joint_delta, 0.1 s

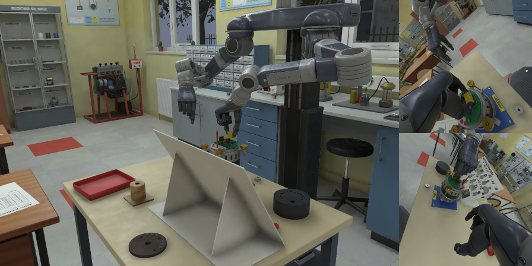R joints 78 56 -91 117 74 -70 -26, 383 -174 1031, 1 0 -100, 50 87 0, 42, tips 15 8 124, 15 85 125, 7 43 74, -10 40 66, -22 40 60. L joints 50 79 -103 108 98 -50 -38, 373 66 1023, 0 0 -100, -1 100 0, 12, tips 15 -27 124, 15 -63 125, 7 -45 62, -10 -43 56, -22 -42 51. Torso joints 701. Base. Camera 1138 953 1360, -55 -79 -28, -81 58 -3

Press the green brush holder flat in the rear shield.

R499500500500499500501500t500499500i500500500m500500500l501500499 L500500500500500500499488t501484496i503516494m500500500r500500500l500500500 B500500500
